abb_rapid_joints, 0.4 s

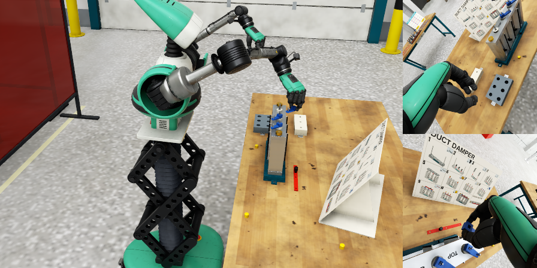R joints 126 7 -116 87 92 -89 115, 501 -3 294, -1 -1 -100, 74 -68 0, 5, tips 15 34 124, 15 63 125, 7 45 63, -10 42 56, -22 41 51. L joints 130 109 -94 115 110 -91 -23, 313 431 356, -1 -1 -100, -82 57 0, 8, tips 15 -36 124, 24 -58 125, 6 -58 126, -10 -40 66, -22 -39 59. Torso joints 346. Base. Camera 374 -1565 1012, -14 86 -49, 99 16 0
T_ROB_R: MoveAbsJ [126.3,6.7,-116.0,87.2,92.2,-89.1,114.7], vmax, fine, tool0;
T_ROB_R: g_MoveTo 4.5;
T_ROB_R: Set_thumb [15.3,34.2,124.1];
T_ROB_R: Set_index [15.3,62.6,125.2];
T_ROB_R: Set_middle [6.9,44.8,63.2];
T_ROB_R: Set_ring [-9.8,42.0,56.1];
T_ROB_R: Set_little [-21.9,41.4,51.0];
T_ROB_L: MoveAbsJ [129.9,109.3,-93.5,115.1,109.5,-91.0,-22.5], vmax, fine, tool0;
T_ROB_L: g_MoveTo 7.6;
T_ROB_L: Set_thumb [14.8,-35.6,124.3];
T_ROB_L: Set_index [24.1,-58.1,125.5];
T_ROB_L: Set_middle [5.9,-58.3,125.6];
T_ROB_L: Set_ring [-10.0,-40.2,66.1];
T_ROB_L: Set_little [-21.6,-39.4,59.3];
Set_torso [345.7];
Set_base [0.0,0.0,0.0];

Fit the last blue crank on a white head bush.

T_ROB_R: MoveAbsJ [126.3,7.0,-116.0,87.4,92.1,-89.0,114.6], vmax, fine, tool0;
T_ROB_R: g_MoveTo 0.0;
T_ROB_R: Set_thumb [16.2,42.1,122.2];
T_ROB_R: Set_index [16.5,54.3,122.9];
T_ROB_R: Set_middle [6.8,44.3,63.4];
T_ROB_R: Set_ring [-9.9,42.1,55.9];
T_ROB_R: Set_little [-21.5,41.2,51.5];
T_ROB_L: MoveAbsJ [129.9,109.2,-93.5,115.4,109.5,-91.0,-22.2], vmax, fine, tool0;
T_ROB_L: g_MoveTo 7.8;
T_ROB_L: Set_thumb [15.2,-36.1,124.3];
T_ROB_L: Set_index [24.0,-58.3,125.6];
T_ROB_L: Set_middle [6.3,-58.9,125.5];
T_ROB_L: Set_ring [-10.0,-40.1,66.3];
T_ROB_L: Set_little [-21.3,-39.2,59.7];
Set_base [-22.9,67.6,0.0];
